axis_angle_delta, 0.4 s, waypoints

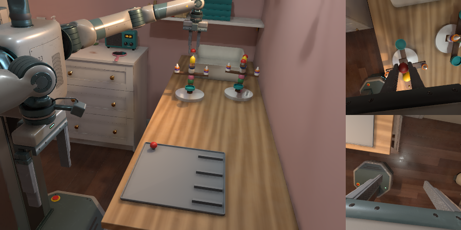R 343 -409 227, 0 0 -100, 0 -100 0, 128. L 571 713 256, 0 1 -100, 100 -1 0, 29. Base. Camera 685 -894 698, -11 88 -47, 99 16 5

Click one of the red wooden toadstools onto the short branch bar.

right position: 0.0 0.0 0.0
left position: 0.0 0.0 -2.7; rotation: -0.77 -0.64 0.00 0.7; gripper: 1.4
base: 0.0 0.0 0.0
